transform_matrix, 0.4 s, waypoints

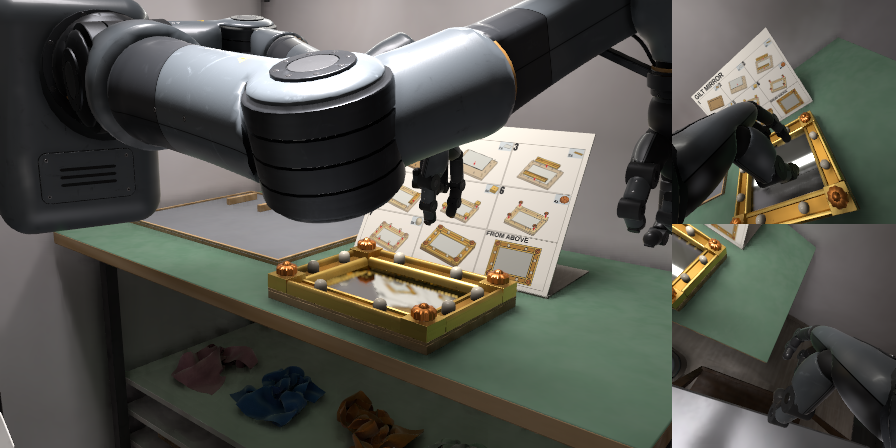R 454 -524 228, -43 -3 -90, 90 8 -43, 28, tips 17 16 108, 27 77 109, 6 44 74, -13 40 66. L 502 -185 186, 1 0 -100, -92 -40 -1, 20, tips 17 -21 124, 26 -71 125, 6 -44 75, -13 -40 67. Base. Camera -112 -860 393, 53 81 -25, 84 -55 1
right matrix: -0.082 0.899 -0.430 0.454 0.997 0.076 -0.032 -0.524 0.004 -0.431 -0.902 0.228; gripper: 0.028; thumb: 0.017 0.016 0.108; index: 0.027 0.077 0.109; middle: 0.006 0.044 0.074; ring: -0.013 0.040 0.066
left matrix: 0.398 -0.917 0.014 0.502 -0.917 -0.398 -0.003 -0.185 0.009 -0.011 -1.000 0.186; gripper: 0.020; thumb: 0.017 -0.021 0.124; index: 0.026 -0.071 0.125; middle: 0.006 -0.044 0.075; ring: -0.013 -0.040 0.067
base: 0.000 0.000 0.000

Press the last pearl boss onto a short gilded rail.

done
